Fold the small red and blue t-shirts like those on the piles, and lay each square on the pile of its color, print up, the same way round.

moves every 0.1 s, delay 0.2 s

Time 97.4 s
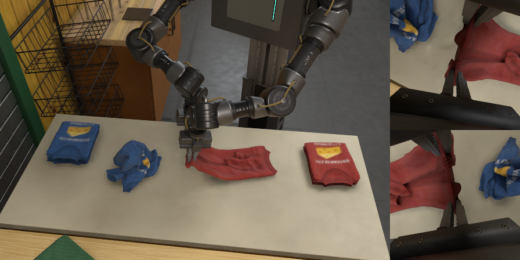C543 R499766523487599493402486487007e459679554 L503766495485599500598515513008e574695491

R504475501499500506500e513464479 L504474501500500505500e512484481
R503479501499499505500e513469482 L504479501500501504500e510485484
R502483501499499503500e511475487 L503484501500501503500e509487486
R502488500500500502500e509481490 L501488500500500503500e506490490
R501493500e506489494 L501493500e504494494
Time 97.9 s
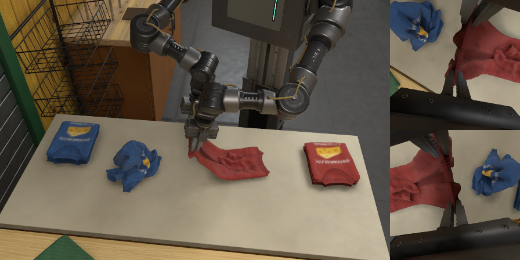C543 R501753523477597490404476487007e464661544 L505754496476597500596524513008e580687481

R501497500500500501500e503495497
hold
hold
hold
hold
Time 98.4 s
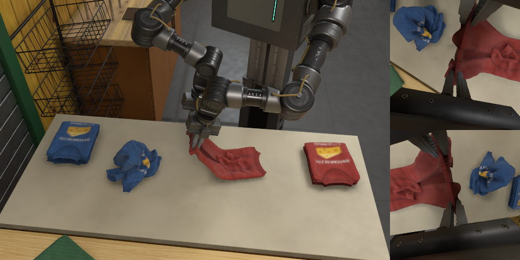C543 R501751523476596490404474487007e466658543 L506751496474597500596525513008e581686480

hold
L500500500
R502502501 L501501501
R505505502501500499500e502500499 L504504502e504499498
R509508503501500497500e504497498 L508507503e508498495
R513510504501500496500e506496496 L512510503e511498493
R517512504501500496500e509497495 L515511504e513498492
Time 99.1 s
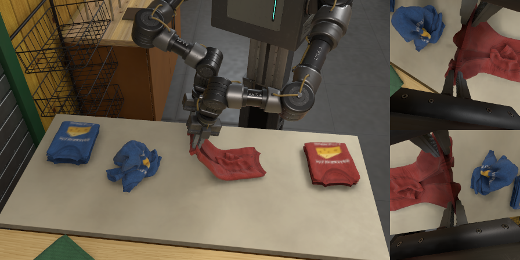C543 R503753524478597491404477487007e467658542 L507753496474597500596525513008e582686479

R520512504501500496500e511501495 L519511504e516497491
R521511504501500496500e510506496 L521511504e517497491
R523510504501500496500e510510497 L522510504e518496490
R522510503501500496500e510511497 L522509504e517494490
R522510503500500496500 L523510503e518497492
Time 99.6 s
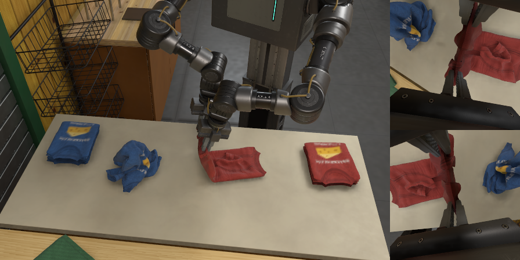C543 R514759526485599493402484487007e473660540 L517759498474597500596526513008e590684474

R522510503500500497500 L523511502e520503495
R522510503500500497500 L522511503e520507497
R522511503 L521511503
R521512503501500498500 L521512503
R520513503501500498500e512519501 L520513503
